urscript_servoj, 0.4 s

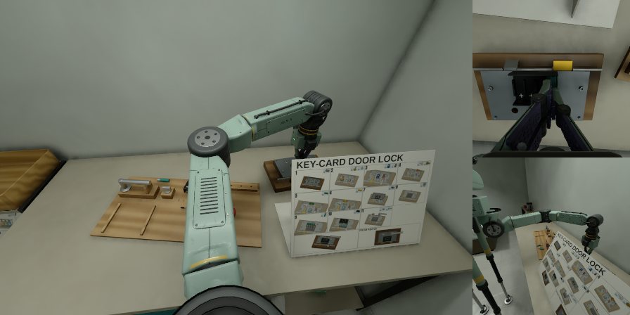R joints -9 95 86 78 -94 -95 105, 741 -307 857, 0 0 -100, -9 100 0, 0. Torso joints 618. Base. Camera 239 -9 1355, 74 -8 -66, -10 -99 0
servoj([-0.1488, 1.6618, 1.5084, 1.3656, -1.6485, -1.6516, 1.8296])
rq_move(255)
set_torso([0.618])
set_base([0.000, 0.000, 0.0000])

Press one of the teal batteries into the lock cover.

servoj([-0.1519, 1.6405, 1.5186, 1.3724, -1.6304, -1.6374, 1.8282])
rq_move(254)
